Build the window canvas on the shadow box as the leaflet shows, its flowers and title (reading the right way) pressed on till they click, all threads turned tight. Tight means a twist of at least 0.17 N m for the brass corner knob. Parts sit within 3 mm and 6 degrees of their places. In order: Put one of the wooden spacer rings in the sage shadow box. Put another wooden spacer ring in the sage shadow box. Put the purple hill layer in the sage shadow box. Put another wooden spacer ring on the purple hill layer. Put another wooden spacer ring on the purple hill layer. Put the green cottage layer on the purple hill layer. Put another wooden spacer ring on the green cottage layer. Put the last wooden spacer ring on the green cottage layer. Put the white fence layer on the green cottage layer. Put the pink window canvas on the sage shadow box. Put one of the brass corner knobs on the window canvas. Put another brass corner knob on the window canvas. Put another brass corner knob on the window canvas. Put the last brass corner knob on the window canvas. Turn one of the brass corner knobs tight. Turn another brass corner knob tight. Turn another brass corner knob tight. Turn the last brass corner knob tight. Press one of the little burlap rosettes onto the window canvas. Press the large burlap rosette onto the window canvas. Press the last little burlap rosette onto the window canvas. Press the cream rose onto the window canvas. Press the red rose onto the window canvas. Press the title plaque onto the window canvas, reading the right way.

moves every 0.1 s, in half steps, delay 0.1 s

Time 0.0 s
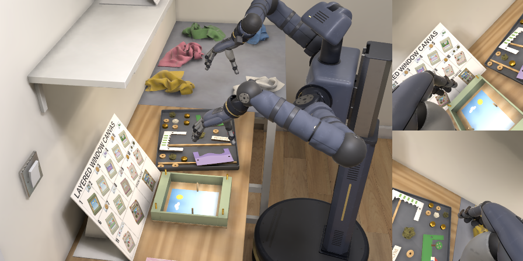C536 R523716646500600500406500535096t515488623i521606624m504606625r487607622l472604602e572677714 L513722543500600500594500465096t515512623i521394624m504394625r487393622l472396602e601698496

hold
R500494500 L500494500
R500482500e500482500 L500482500e500482500
R500464500e500464500 L500466500e500464500
R502452500e500454500 L502452500e500454500
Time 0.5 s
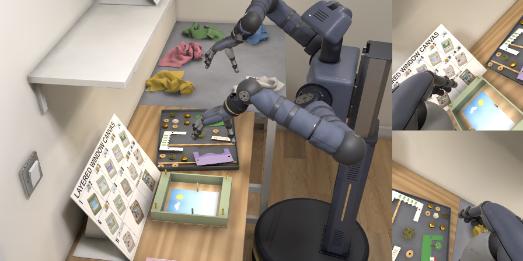C536 R522713646500600500406500535096t515488623i521606624m504606625r487607622l472604602e572676714 L513719543500600500594500465096t515512623i521394624m504394625r487393622l472396602e601697496

R502446502e502452500 L502444500e496454500
R500450502e502454500 L500448502e498454500
R500458500e500458500 L500458502e500458500
R500464500e498460500 L500464500e502460500
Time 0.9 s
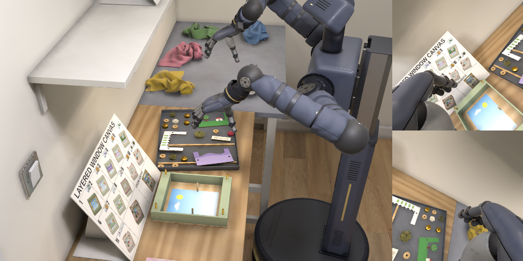C536 R523702646500600500406500535096t515488623i521606624m504606625r487607622l472604602e572665714 L513708543500600500594500465096t515512623i521394624m504394625r487393622l472396602e601687496

R500472500e498464502 L500472500e504462500
hold
hold
R500500500
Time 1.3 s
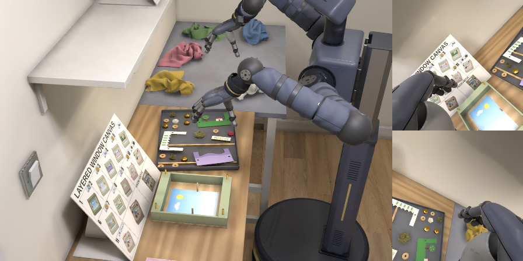C536 R523698646500600500407500535096t515488623i521606624m504606625r487607622l472604602e572659714 L513704543500600500594500465096t515512623i521394624m504394625r487393622l472396602e601679496

hold
hold
hold
B500500495
B500500488
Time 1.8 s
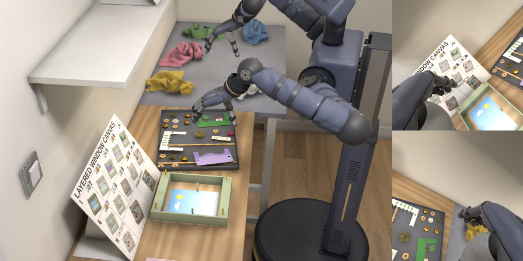C536 R523698646500600500406500535096t515488623i521606624m504606625r487607622l472604602e572659714 L513704543500600500594500465096t515512623i521394624m504394625r487393622l472396602e601680496

B500500478
R500500504 B500500470
B500500462
L500498502 B500500455
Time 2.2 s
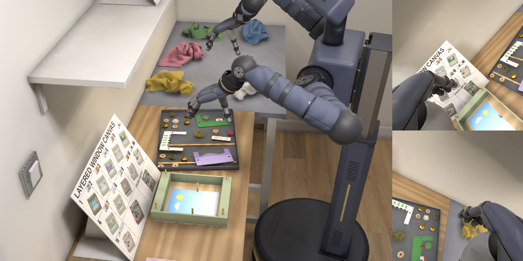C536 R524698652500600500409500541096t515488623i521606624m504606625r487607622l472604602e577659717 L509704550500600500591500459096t515512623i521394624m504394625r487393622l472396602e594680497

L500498502 B500500448
B500500441
L500500502 B500500435
R502500502 B500500430
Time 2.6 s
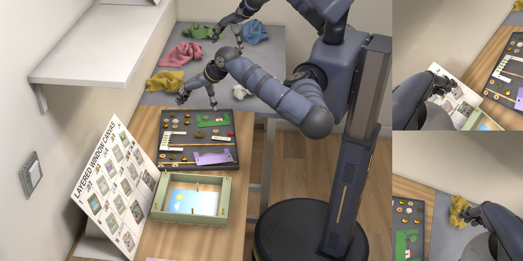C536 R530698668500600500416500554096t515488623i521606624m504606625r487607622l472604602e592659724 L500704569500600500584500446096t515512623i521394624m504394625r487393622l472396602e576680504

B500500426
B500500422
B500500419
L502500502 B500500417
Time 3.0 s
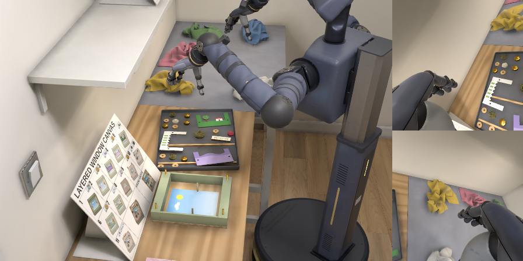C536 R542698688500600500429500571096t515488623i521606624m504606625r487607622l472604602e615659730 L491704599500600500571500429096t515512623i521394624m504394625r487393622l472396602e552680519

B500500416
B500500415
R502498500 L500498500 B500500416
B500500417
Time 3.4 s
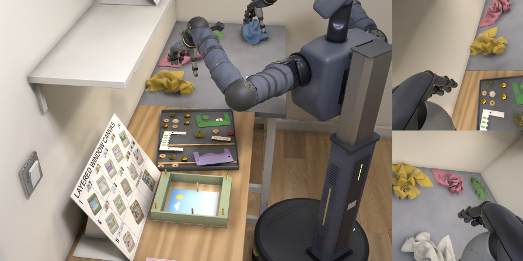C536 R562698708500600500449500586096t515488623i521606624m504606625r487607622l472604602e642659730 L490704634500600500551500414096t515512623i521394624m504394625r487393622l472396602e529680541

B500500419
B500500422
B500500426
B500500431
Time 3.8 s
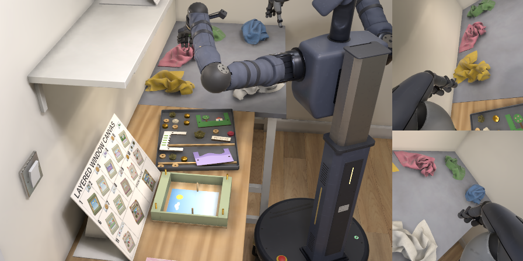C536 R585698722500600500471500596096t515488623i521606624m504606625r487607622l472604602e668659724 L497704667500600500529500404096t515512623i521394624m504394625r487393622l472396602e512680568

B500500436
L500500498 B500500443
B500500449
B500500456
